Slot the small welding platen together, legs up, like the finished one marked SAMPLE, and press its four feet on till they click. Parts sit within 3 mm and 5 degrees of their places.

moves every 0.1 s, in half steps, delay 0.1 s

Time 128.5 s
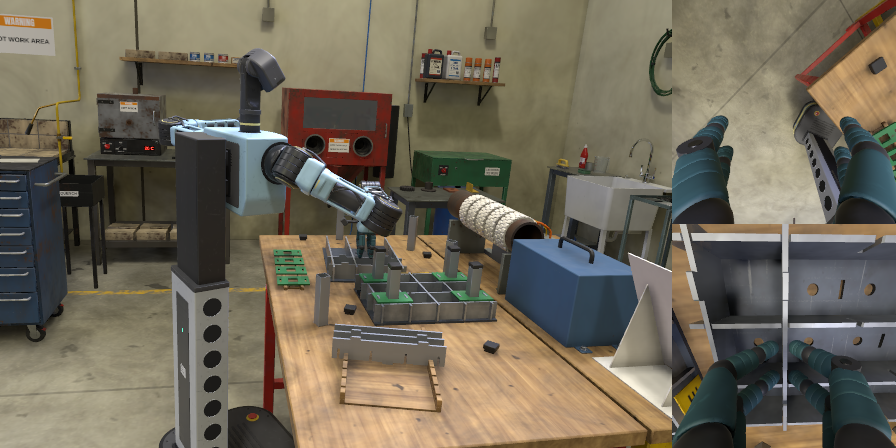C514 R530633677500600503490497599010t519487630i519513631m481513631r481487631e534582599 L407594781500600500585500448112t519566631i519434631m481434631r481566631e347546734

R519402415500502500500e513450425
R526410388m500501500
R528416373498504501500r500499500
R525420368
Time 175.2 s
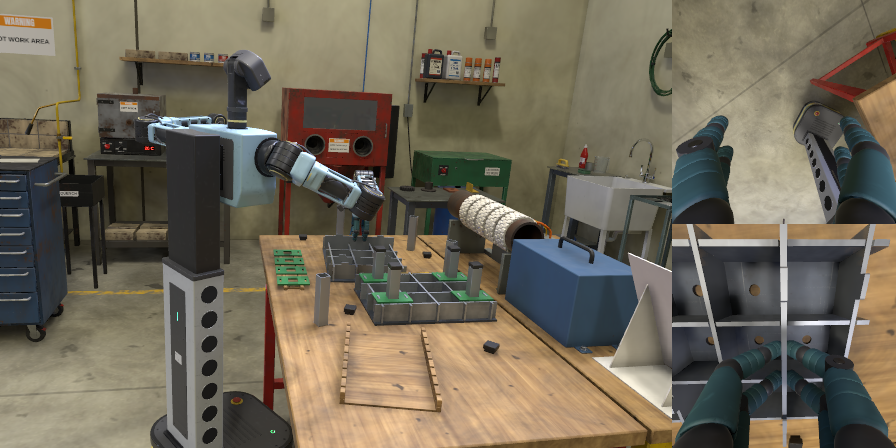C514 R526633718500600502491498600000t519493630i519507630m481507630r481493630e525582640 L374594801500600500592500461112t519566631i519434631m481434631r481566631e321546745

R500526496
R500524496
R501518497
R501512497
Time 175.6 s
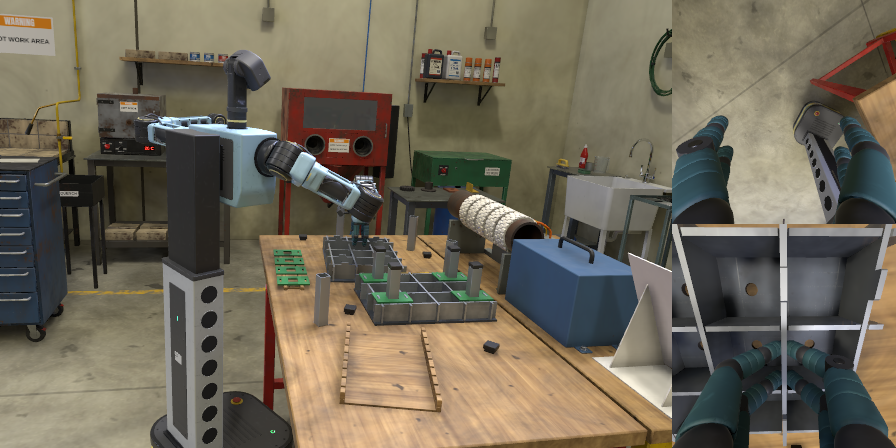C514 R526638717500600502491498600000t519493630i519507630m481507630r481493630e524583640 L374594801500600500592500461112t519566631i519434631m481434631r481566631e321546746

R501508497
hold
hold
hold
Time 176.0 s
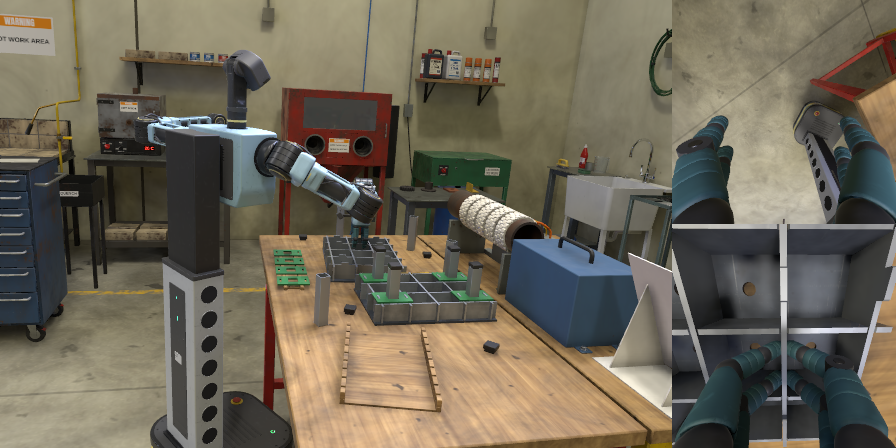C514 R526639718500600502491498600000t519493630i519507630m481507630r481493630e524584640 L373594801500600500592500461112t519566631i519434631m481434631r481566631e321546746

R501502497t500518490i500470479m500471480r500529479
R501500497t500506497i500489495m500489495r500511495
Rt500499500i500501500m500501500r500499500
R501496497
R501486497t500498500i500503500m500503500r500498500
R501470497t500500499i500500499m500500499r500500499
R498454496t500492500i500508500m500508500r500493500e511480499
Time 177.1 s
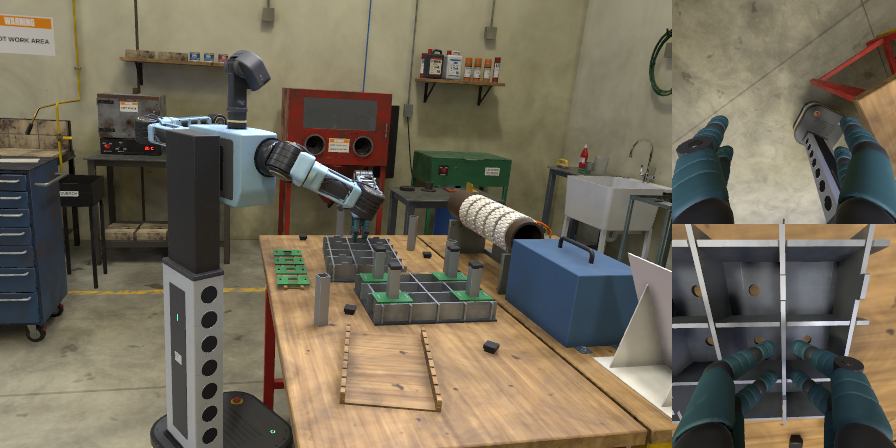C514 R526631717500600503491497600018t519482630i519517631m481517631r481483631e525581639 L374594801500600500592500461112t519566631i519434631m481434631r481566631e321546746

R466472494500522500500t500495500
R456482492500528500500t500493500i500507500m500507500r500493500
R451490490498532501500i500506500m500506500r500494500
R446496490498534501500t500495500i500506500m500506500r500494500
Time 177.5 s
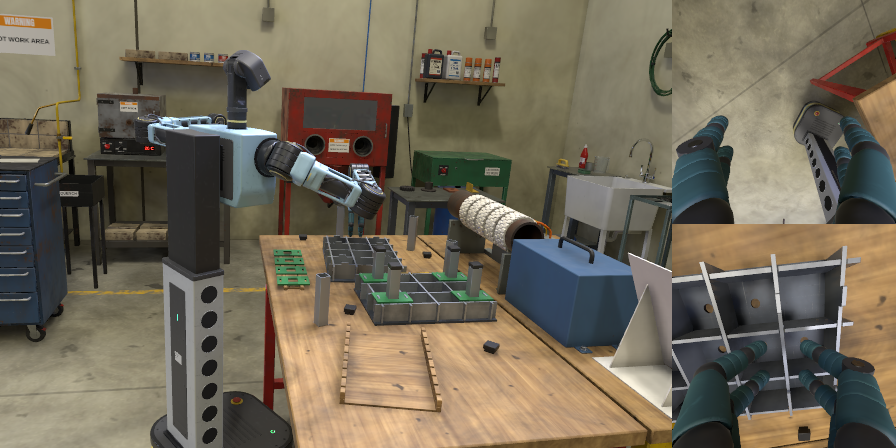C514 R521626717501600503502497600035t519474631i519525631m481525631r481475631e526581640 L374594801500600500592500461112t519566631i519434631m481434631r481566631e321546746

R444498489498536501500t500495500i500506500m500506500r500494500
R442498490500538500500t500495500i500505500m500505500r500494500
R442498490500538500500t500495500i500506500m500506500r500494500
R442498490501538502500t500495500i500505500m500505500r500495500
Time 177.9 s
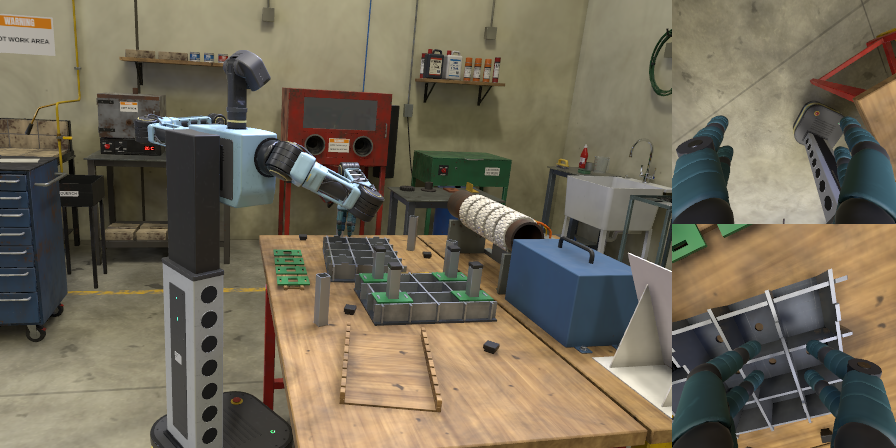C514 R512625716501600502522498598047t519468631i519532631m481532631r481468631e524583640 L374594801500600500592500461112t519566631i519434631m481434631r481566631e321546746

R442498490501536502500t500495500i500506500m500506500r500495500
R442498490501536502500t500495500i500505500m500505500r500495500e494504512
R442500490498536501500t500495500i500506500m500506500r500494500e500494513
R444498489498538501500t500496500r500495500e505484515
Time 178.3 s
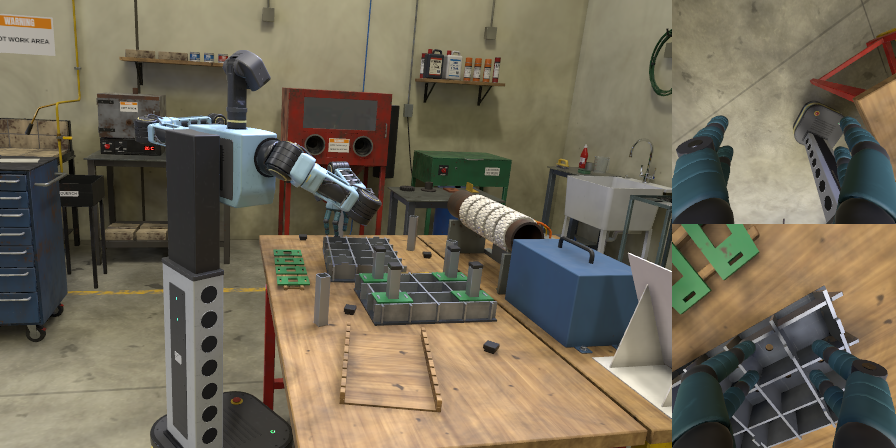C514 R503625715502600502542498591059t519462631i519538631m481538631r481463631e523586641 L374594801500600500592500461112t519566631i519434631m481434631r481566631e321546746

R444500489499538503500t500495500i500505500m500505500r500495500e503486516
R442498490501538502500t500496500i500504500m500504500r500496500e500492518
R442498490501538502500t500495500i500505500m500505500r500495500e498494519
R442498490501538502500t500496500i500505500m500505500r500495500e499492521
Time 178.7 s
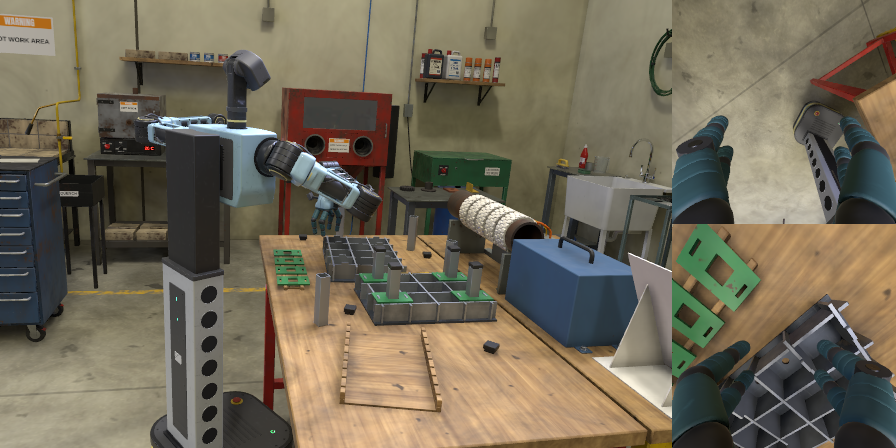C514 R494625713502600501560498580070t519457631i519543631m481543631r481457631e523584644 L374594801500600500592500461112t519566631i519434631m481434631r481566631e321546746

R444498489501538502500t500495500i500505500m500506500r500494500e500488522
R444500489499536503500t500496500i500505500m500505500r500495500e495494527
R442500490498536501500t500495500i500505500m500505500r500495500e495496527
R442502490498536501500t500496500i500505500m500505500r500495500e490502529
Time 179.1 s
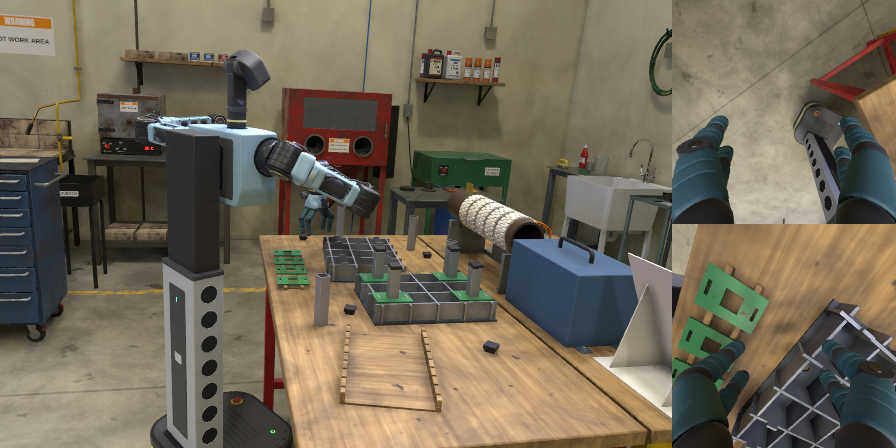C514 R484625712501600501575498566080t519451631i519548631m481549631r481451631e523582647 L374594801500600500592500461112t519566631i519434631m481434631r481566631e321546746

R444504489500538500500t500495500i500506500m500505500r500495500e489502528
R445508491501536502500t500496500m500505500r500495500e487508524
R445514491501536502500t500495500i500506500m500505500r500495500e484512523
R446518490501534502500t500496500m500505500r500495500e485510525
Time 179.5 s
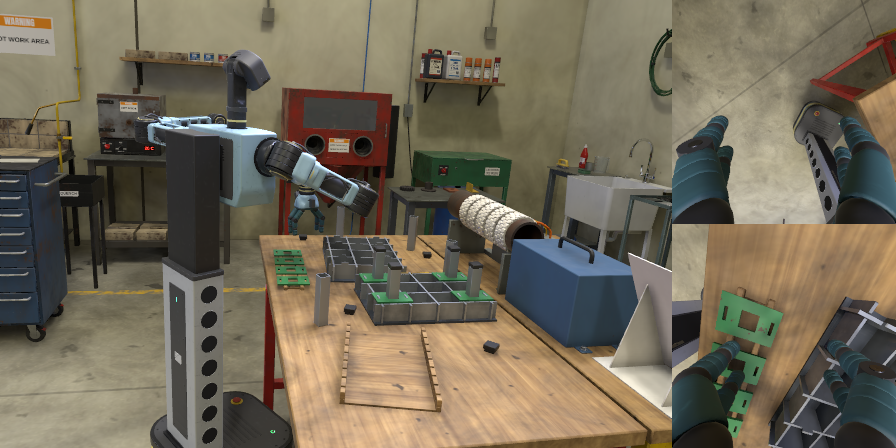C514 R475626711502600500587499549092t519446631i519554631m481554631r481446631e521583652 L374594801500600500592500461112t519566631i519434631m481434631r481566631e321546746

R446522490501534502500t500495500i500506500m500506500r500494500e486504527
R451524490501532502500t500496500e486506522
R454526491501530502500t500495500i500505500m500505500r500495500
R463532491500526500500t500496500
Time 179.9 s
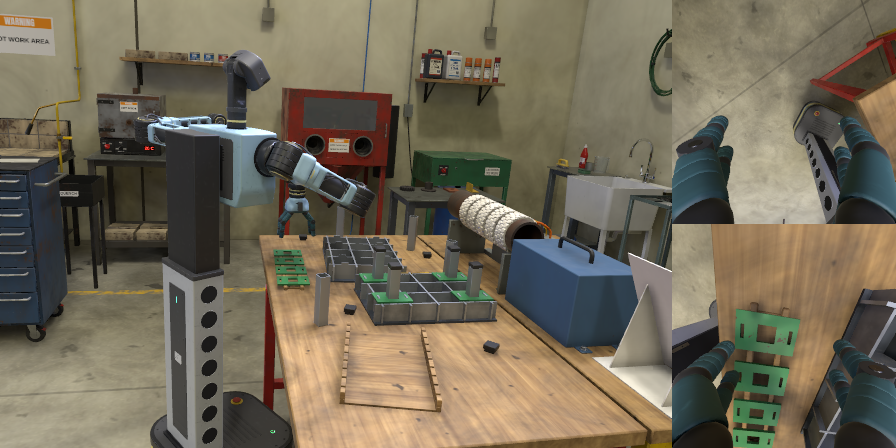C514 R467629710501600500595499531104t519440631i519560631m481560631r481440631e519584656 L374594801500600500592500461112t519566631i519434631m481434631r481566631e321546746

R468538493500520500500t500496500i500504500m500504500r500496500
R479540492500514500500
R487538495501508502500
R493526495
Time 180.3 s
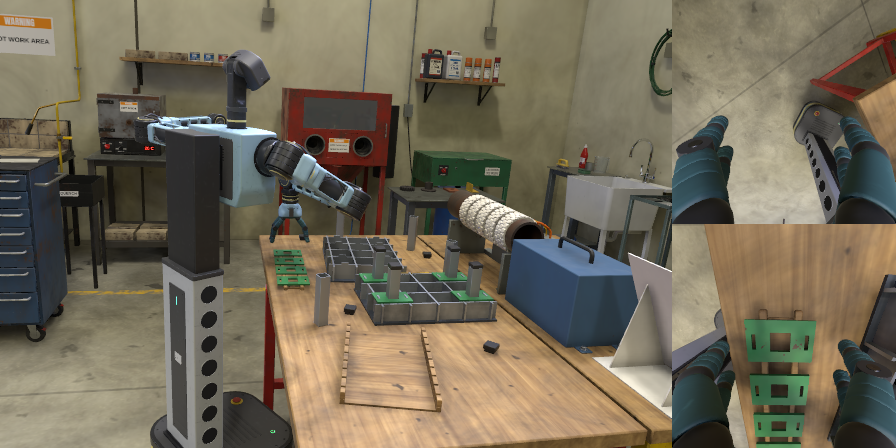C514 R461635709501600500598499519112t519435631i519565631m481565631r481435631e516587657 L374594801500600500592500461112t519566631i519434631m481434631r481566631e321546746

hold
hold
hold
hold
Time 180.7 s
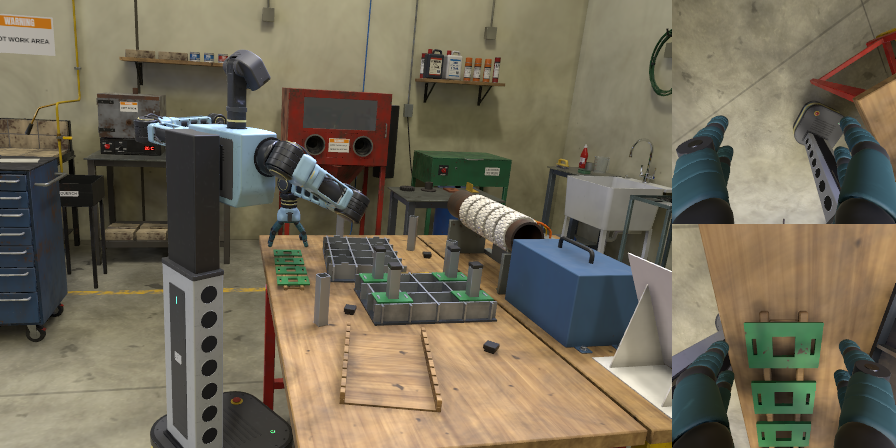C514 R460638709500600500599500517112t519435631i519566631m481566631r481434631e515589656 L374594801500600500592500461112t519566631i519434631m481434631r481566631e321546746

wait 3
R500514500500502500500
R500526504
R500538504
R499540503502502499500t500506500i500496500m500495500r500505500
R500538500
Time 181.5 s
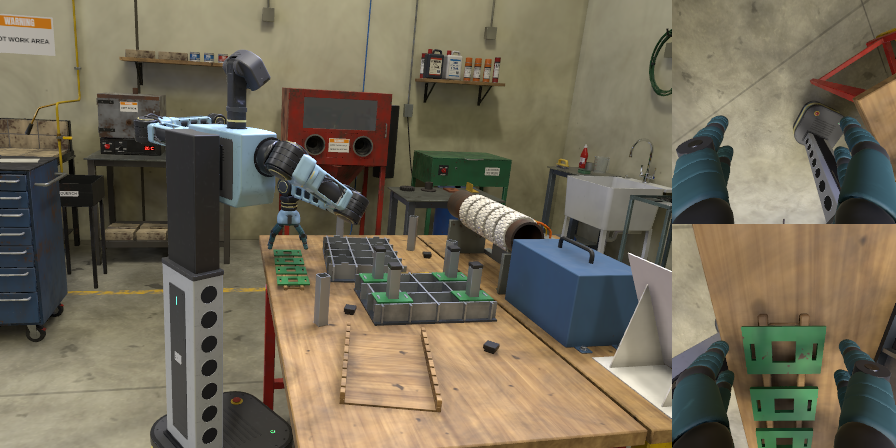C514 R460641710500600499599500516112t519435631i519566631m481566631r481434631e515590656 L374594801500600500592500461112t519566631i519434631m481434631r481566631e321546746

R499534498t500505500i500496500r500505500
R501522497t500505500i500496500m500496500r500505500
R501512497t500505500i500496500m500496500r500505500
Rt500503500i500496500m500496500r500504500
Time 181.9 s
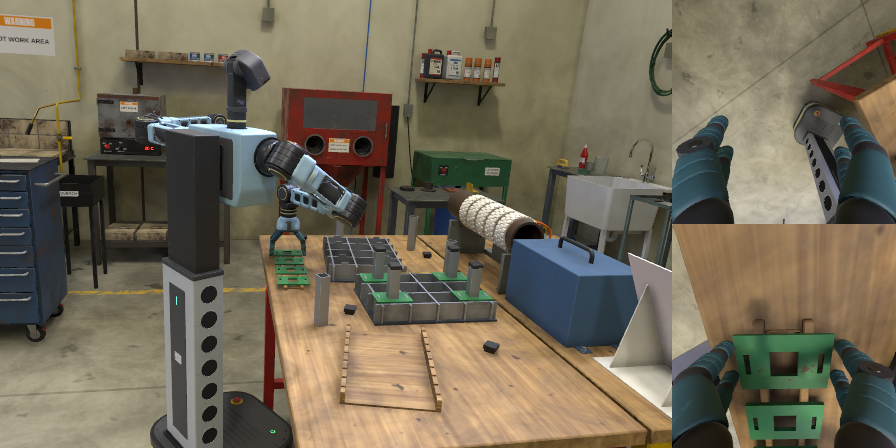C514 R460647710500600500599500516103t519441631i519561632m481560631r481440631e513592656 L374594801500600500592500461112t519566631i519434631m481434631r481566631e321546746

Rt500499500i500496500m500501500r500499500
Rt500513502i500483503m500482503r500518503
Rt500527501i500464501m500462501r500538500
Rt500538499i500448496m500447495r500554494
hold
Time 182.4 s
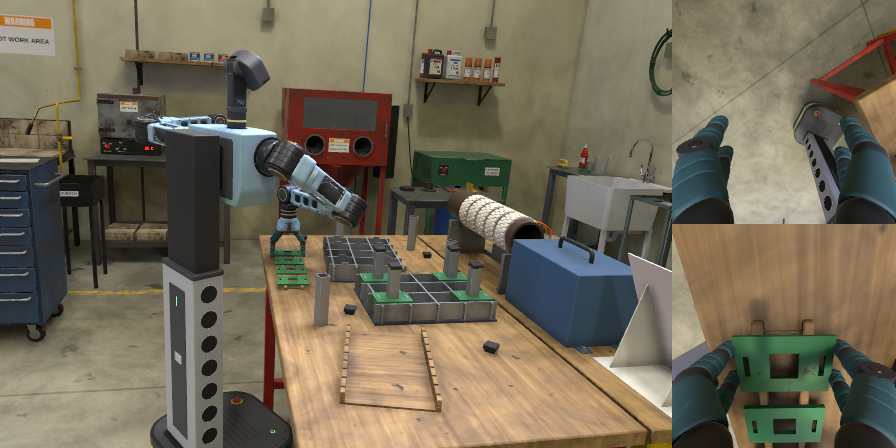C514 R460648710500600500599500516096t519445631i519557632m481557632r481445632e514592655 L374594801500600500592500461112t519566631i519434631m481434631r481566631e321546746

Ri500448495m500447494
R501496497t500535498
R502482499500498500500
R506464499500496500500
R517438503500490500500e518470509
R531418505500484500500e528458507
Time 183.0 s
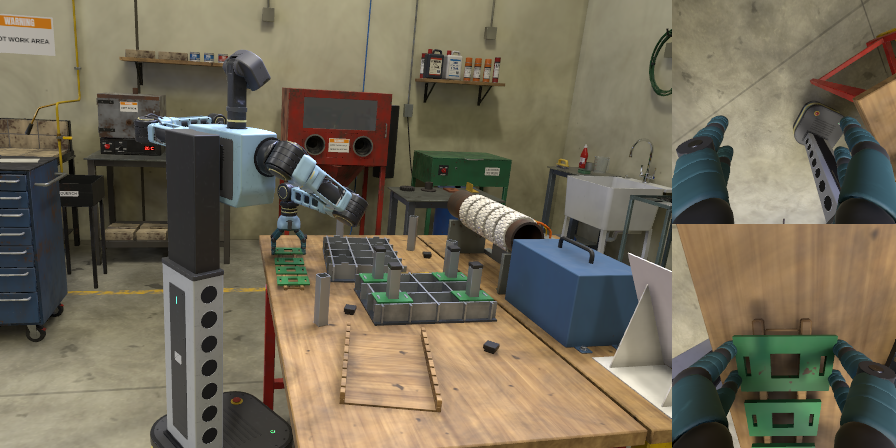C514 R461645710500600500599500517095t519446631i519557632m481557632r481445632e514592656 L374594801500600500592500461112t519566631i519434631m481434631r481566631e321546746

R554406510500472500500e536446501
R570404513500464500500e540440492
R586420517500456500500
R593440518500452500500
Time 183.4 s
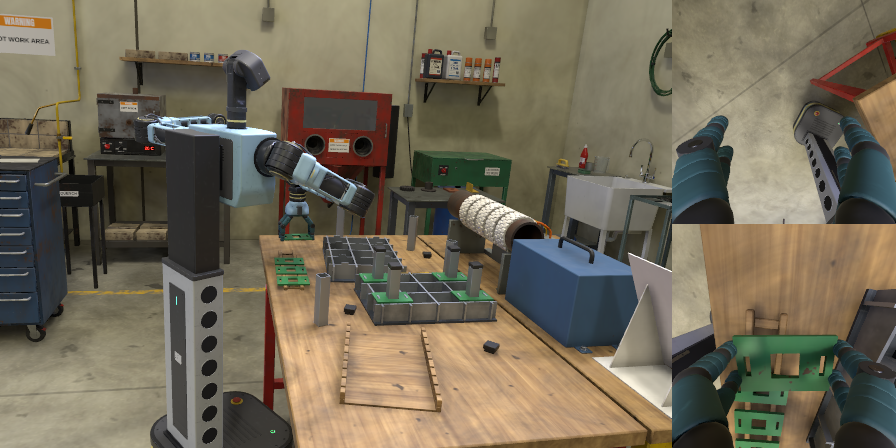C514 R471629713500600501594500535095t519446631i519557632m481557632r481445632e521582655 L374594801500600500592500461112t519566631i519434631m481434631r481566631e321546746

R595464519500450500500
R596480520499450498500
R596490520499452498500
R598494520499452498500
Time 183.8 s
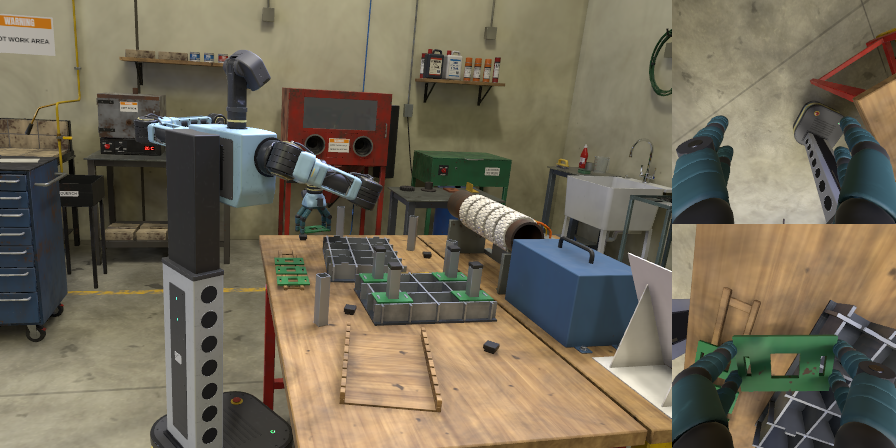C514 R484625716500600500583500556095t519446631i519557632m481557632r481445632e524577651 L374594801500600500592500461112t519566631i519434631m481434631r481566631e321546746

R597496518500452500500
R597498518502450499500
R597498518502450499500
R597496518501450497500
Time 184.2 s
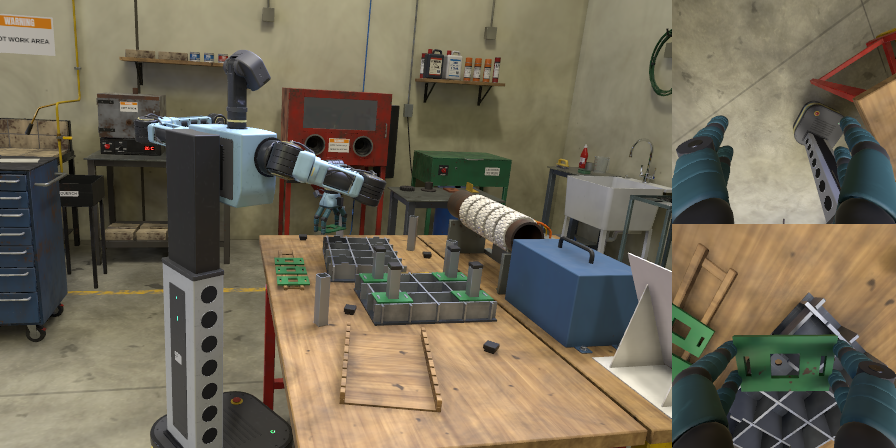C514 R500625719500600500564500577095t519446631i519557632m481557632r481445632e527573648 L374594801500600500592500461112t519566631i519434631m481434631r481566631e321546746

R595496519501450497500
R595496519499450498500
R595498519500452500500
R597496518502452499500e503478512
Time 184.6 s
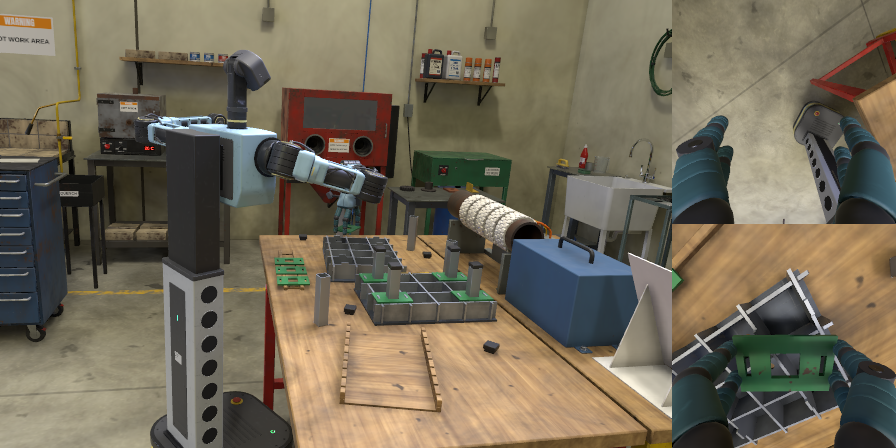C514 R516625723500600499540501591095t519446631i519557632m481557632r481445632e528571647 L374594801500600500592500461112t519566631i519434631m481434631r481566631e321546746

R597496518502452499500
R595496519501450497500
R594500519501450497500
R588506518501454497500
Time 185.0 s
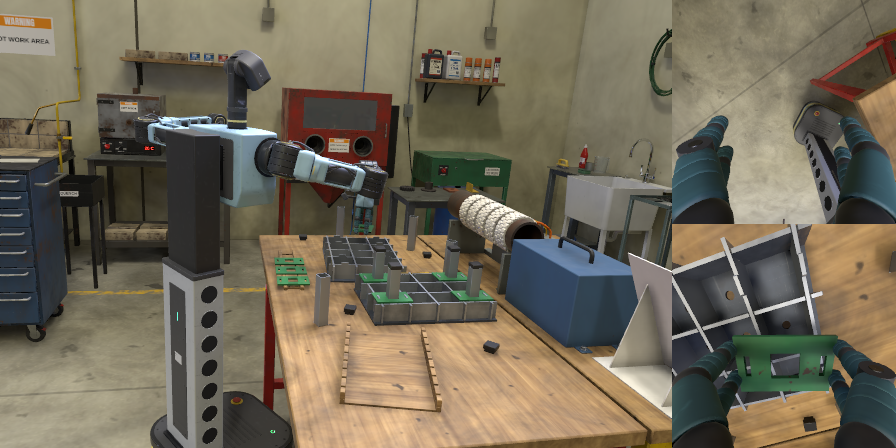C514 R531624726499600500514500599095t519446631i519557632m481557632r481445632e528567649 L374594801500600500592500461112t519566631i519434631m481434631r481566631e321546745

R573518514501462497500
R555530509501472497500
R533536504502482499500
R516536501
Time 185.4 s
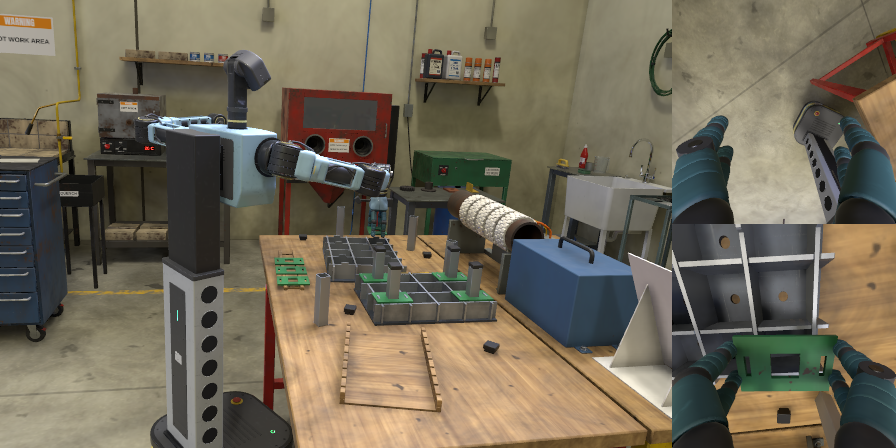C514 R543628729500600500494500600095t519446631i519557632m481557632r481445632e527567654 L374594801500600500592500461112t519566631i519434631m481434631r481566631e321546745

R506524499i500447495m500448495r500550494
hold
hold
hold
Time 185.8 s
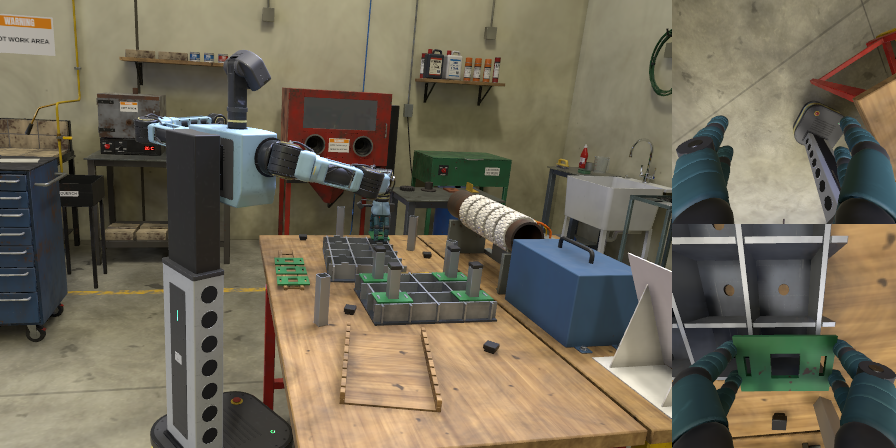C514 R545632729500600500491500600095t519446631i519557632m481557632r481445632e526569655 L374594801500600500592500461112t519566631i519434631m481434631r481566631e321546745

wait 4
R497506495
R497516493
R497518493
R497514495
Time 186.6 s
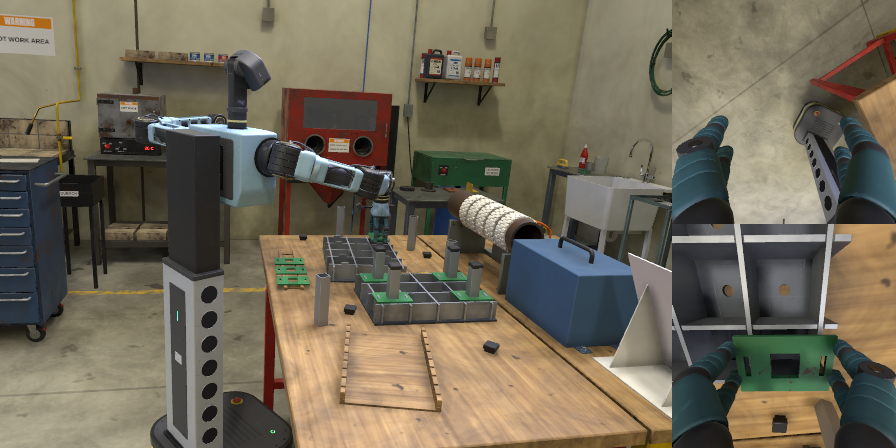C514 R544634729500600500491500600095t519446631i519557632m481557632r481445632e526569655 L374594801500600500592500461112t519566631i519434631m481434631r481566631e321546745

R499508498
R498504501
hold
R498500501
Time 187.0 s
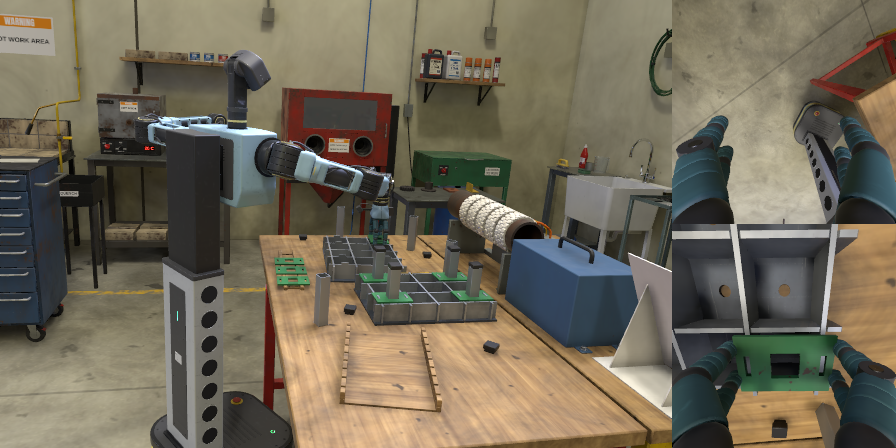C514 R544635729500600500491500600095t519446631i519557632m481557632r481445632e525570655 L374594801500600500592500461112t519566631i519434631m481434631r481566631e321546745

R498500501
hold
R499502498
R500504496
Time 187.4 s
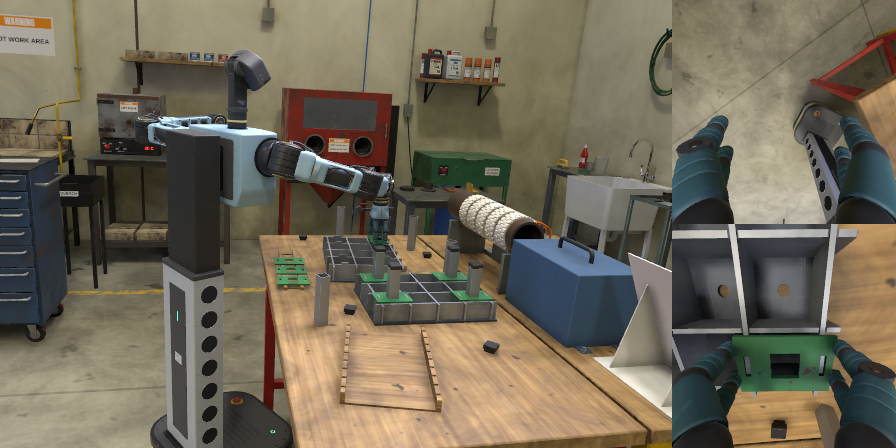C514 R544636729500600500491500600095t519446631i519557632m481557632r481445632e525571655 L374594801500600500592500461112t519566631i519434631m481434631r481566631e321546745

R500506496
R500506496
hold
hold
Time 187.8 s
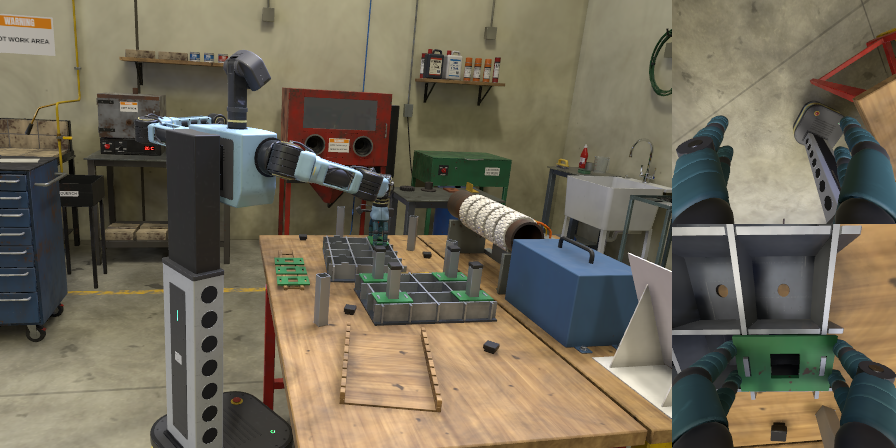C514 R544637729500600500491500600095t519446631i519557632m481557632r481445632e525571655 L374594801500600500592500461112t519566631i519434631m481434631r481566631e321546745

R500500496
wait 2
Rt500518501i500472502m500473502r500526501
R498498496t500499500i500499500m500499500r500499500
Rt500498500i500502500m500502500r500498500
R498494496t500496500i500504500m500504500r500496500
R500482496t500491500i500506500m500506500r500493500
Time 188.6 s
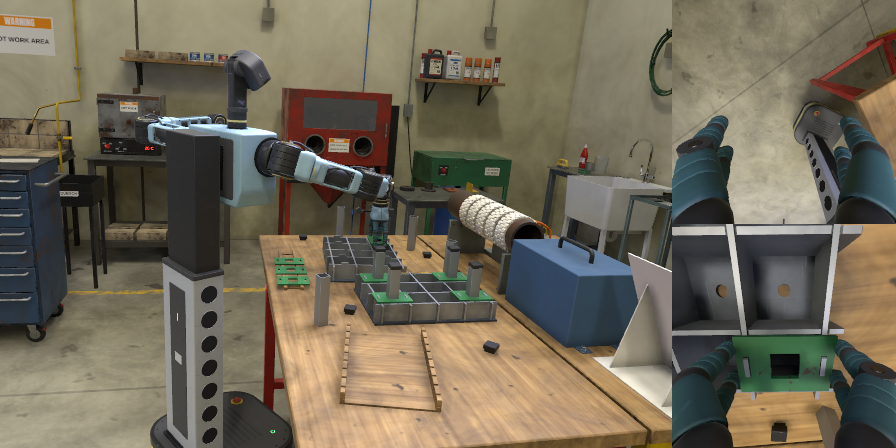C514 R544637729500600500491500600099t519444631i519559631m481559631r481443632e525571655 L374594801500600500592500461112t519566631i519434631m481434631r481566631e321546746

R501466497t500491500i500506500m500506500r500492500
R499442498t500495500i500503500m500503500r500496500
R499418498i500499500m500499500e511462499
R499394498t500501501i500499500m500499500
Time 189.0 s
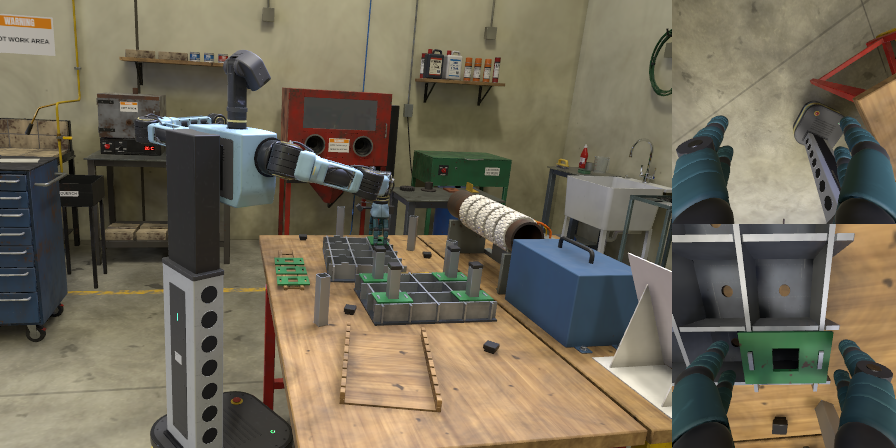C514 R544633729500600500491500600112t519434631i519565631m481565631r481436632e526570654 L374594801500600500592500461112t519566631i519434631m481434631r481566631e321546745

R498380496i500499500
R498380496
R498392496t500501500
R498414496
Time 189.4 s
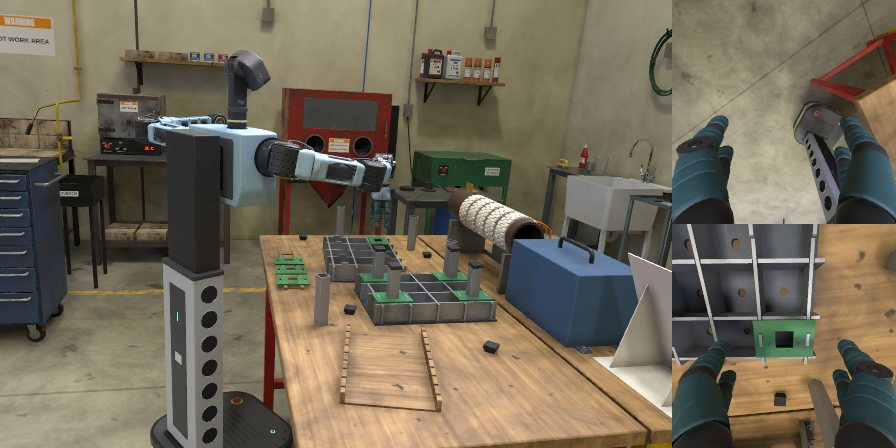C514 R544615729500600501491499600112t519435631i519564631m481564631r481437632e528562653 L374594801500600500592500461112t519566631i519434631m481434631r481566631e321546746

R499438498
R499462498
hold
hold
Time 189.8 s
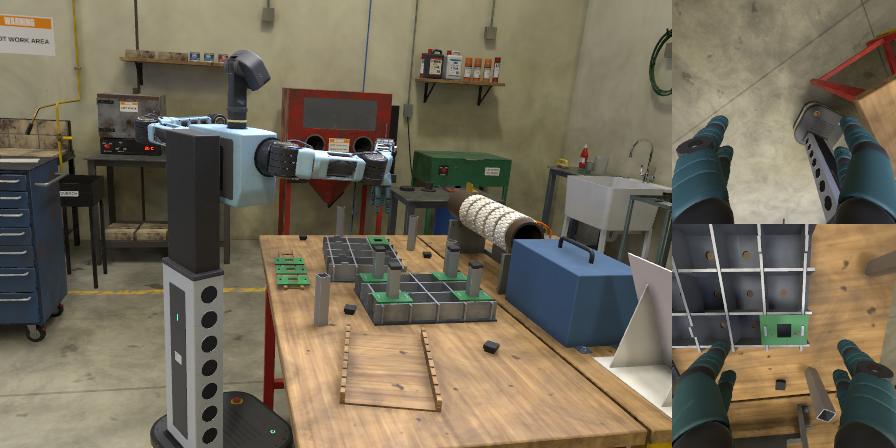C514 R544603729500600500491500600111t519436631i519564631m481564631r481437632e528557654 L374594801500600500592500461112t519566631i519434631m481434631r481566631e321546746

R500498496
hold
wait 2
B499499500
B495494497
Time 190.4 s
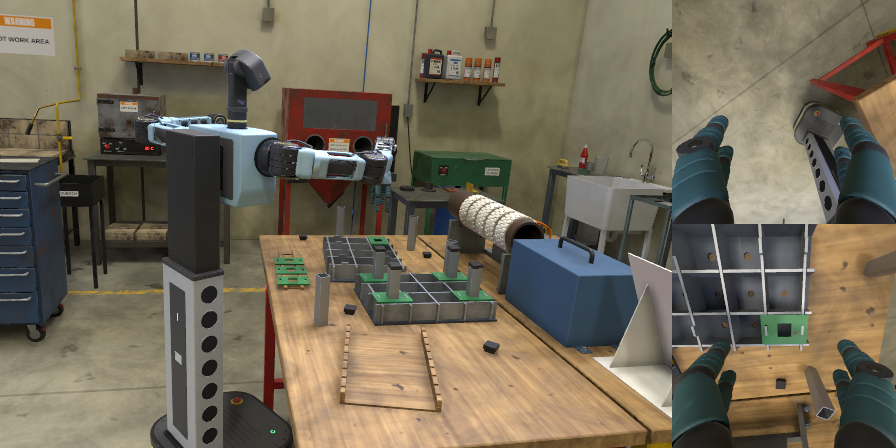C514 R544603729500600500491500600111t519436631i519564631m481564631r481437632e528557654 L374594801500600500592500461112t519566631i519434631m481434631r481566631e321546745

B488484492
B479473487
B471463483
B464455479
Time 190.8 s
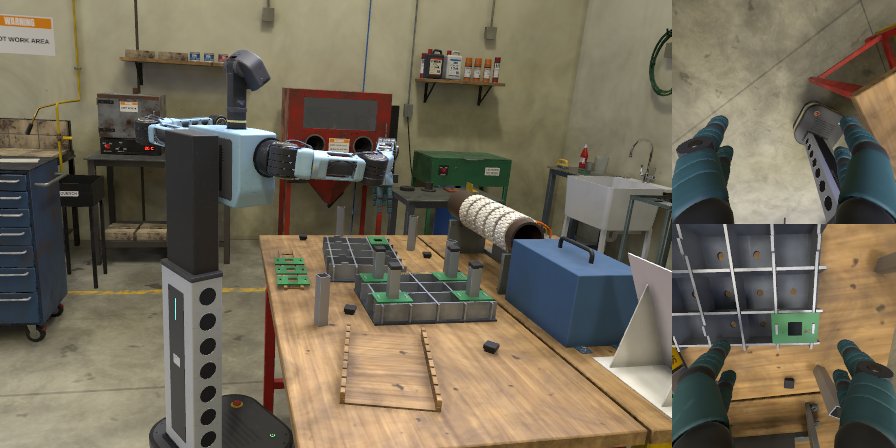C514 R546603720500600500493500600111t519436631i519564631m481564631r481437632e529557644 L377595796500600499591500459112t519566631i519434631m481434631r481566631e323546740

B461451477
B460450476
B462452477
B466457479
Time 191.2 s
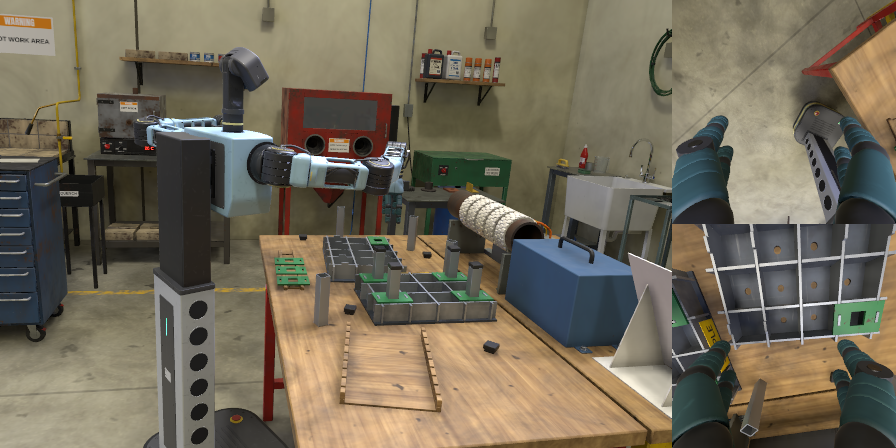C514 R551603685500600501499499600111t519436631i519564631m481564631r481437632e529557612 L387594771500600500588500453112t519566631i519434631m481434631r481566631e330546721

B472465483
B480475488
B489487494
hold
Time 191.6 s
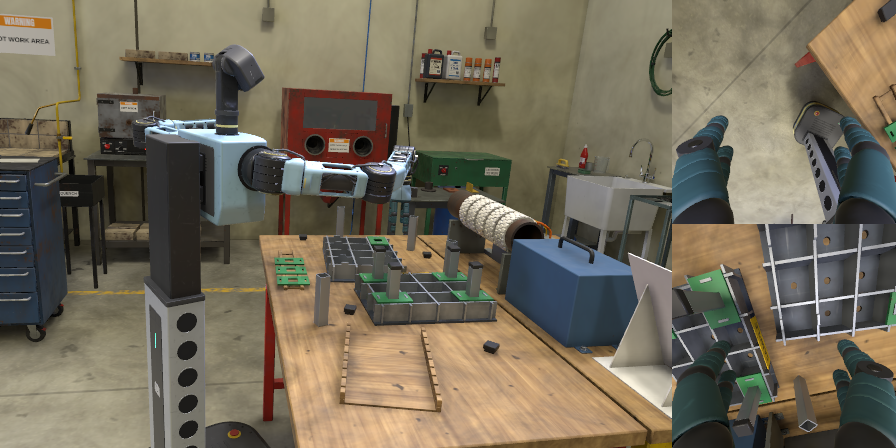C514 R553603657500600501504499600111t519436631i519564631m481564631r481437632e527557586 L395594751500600501586501449112t519566631i519434631m481434631r481566631e335546705

hold
hold
hold
hold
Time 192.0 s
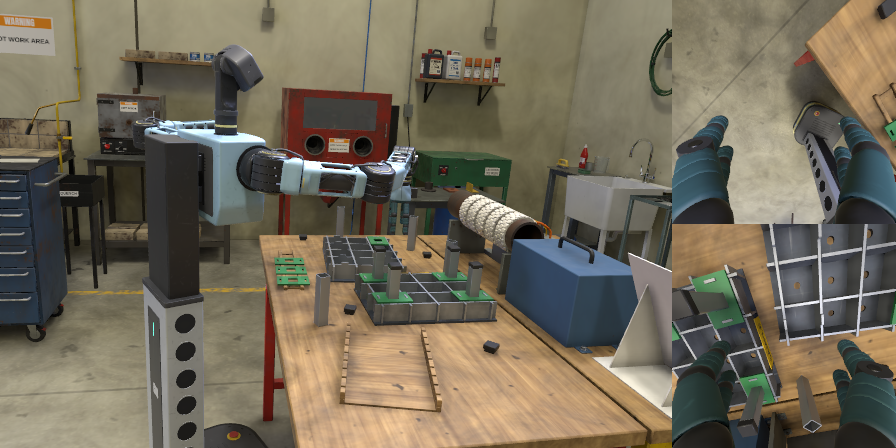C514 R553603659500600500505500600111t519436631i519564631m481564631r481437632e527557586 L394595754500600500586500449112t519566631i519434631m481434631r481566631e335546705

hold
hold
hold
hold
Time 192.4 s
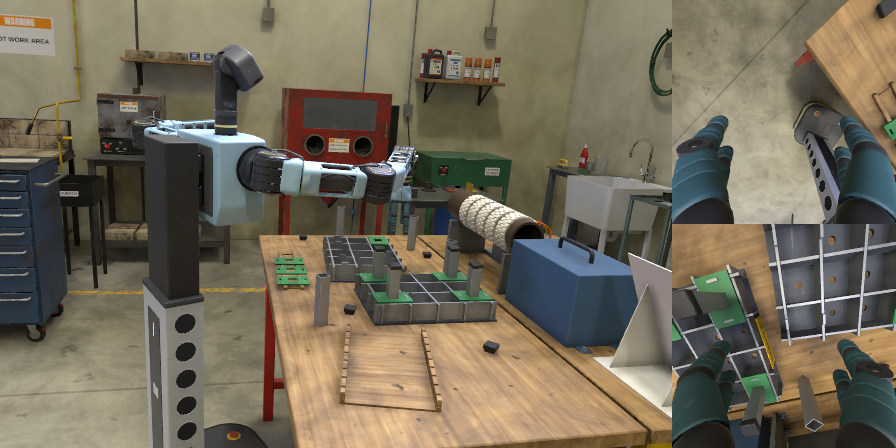C514 R553603658500600500505500600111t519436631i519564631m481564631r481437632e527557586 L394594752500600500586500449112t519566631i519434631m481434631r481566631e335546705

hold
hold
R497498495
R486496498500506500500
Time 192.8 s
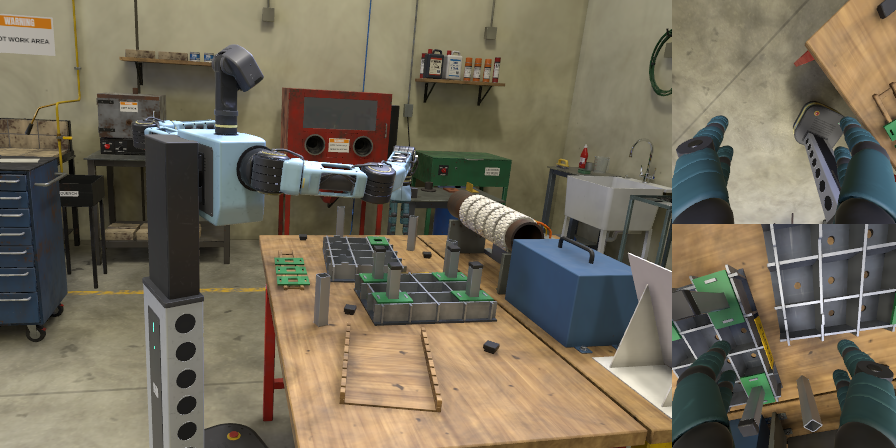C514 R553603658500600500505500600111t519436631i519564631m481564631r481437632e527557586 L394594753500600500586500449112t519566631i519434631m481434631r481566631e335546705

R469494499500514500500
R445502502500526500500
R425512501500534500500
R408524502500542500500
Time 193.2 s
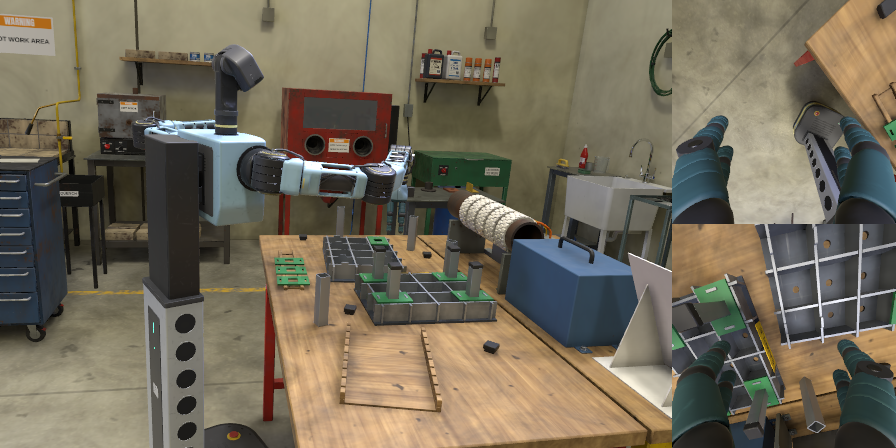C514 R549602658500600500511500599111t519436631i519564631m481564631r481437632e527558585 L394594753500600500586500449112t519566631i519434631m481434631r481566631e335546705

R397532503501548502500r500499500
R391536504501550502500
R389538504501552502500
R387538505501552502500
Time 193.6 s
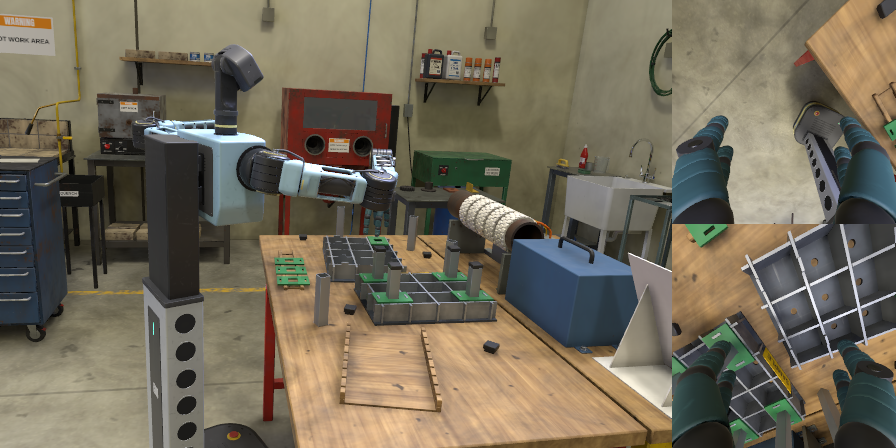C514 R534607659501600500535500594111t519436631i519564631m481564631r481436632e527562583 L394594753500600500586500449112t519566631i519434631m481434631r481566631e335546705

R387538505501552502500e493526512
R386538503501552502500
R388538503501552502500t500499500i500501500
R388538503501552502500
